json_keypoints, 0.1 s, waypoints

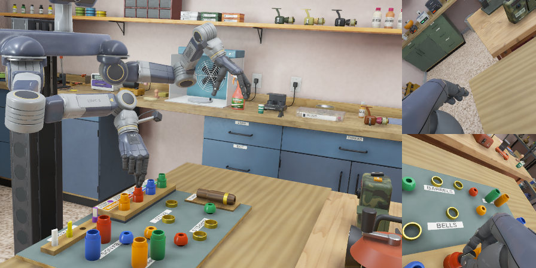R 485 -159 96, 1 1 -100, 82 -57 1, 0, tips 13 41 123, 16 57 125, 6 45 63, -10 43 56, -22 41 51. L 556 277 317, 0 0 -100, -99 -17 0, 96, tips 15 12 123, 21 -106 124, 4 -106 125, -13 -107 122, -28 -104 102. Base. Camera 1200 -1142 511, -46 86 -22, 88 48 6
{"right": {"points": [483.5, -159.9, 216.5, 476.9, -153.4, 96.4, 493.3, -164.8, 96.6], "thumb": [13.4, 41.1, 122.9], "index": [15.9, 57.2, 125.4], "middle": [6.4, 45.3, 62.6], "ring": [-9.9, 42.9, 55.7], "little": [-21.8, 41.4, 50.8]}, "left": {"points": [556.9, 277.4, 437.1, 499.3, 267.0, 317.4, 613.6, 286.8, 316.9], "thumb": [15.1, 12.0, 123.1], "index": [21.1, -105.7, 124.2], "middle": [4.0, -106.2, 125.3], "ring": [-12.5, -106.9, 121.5], "little": [-28.1, -104.4, 102.2]}, "base": [0.0, 0.0, 0.000]}

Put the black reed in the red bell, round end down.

{"right": {"points": [486.4, -160.6, 206.3, 477.1, -154.3, 86.4, 493.8, -166.3, 86.2], "thumb": [16.0, 52.8, 119.5], "index": [18.3, 43.9, 120.8], "middle": [6.4, 45.3, 62.5], "ring": [-10.0, 43.2, 55.6], "little": [-21.4, 41.4, 50.7]}, "left": {"points": [559.2, 276.4, 436.7, 501.4, 266.2, 317.0, 615.7, 286.1, 316.3]}, "base": [0.5, 0.3, 0.000]}
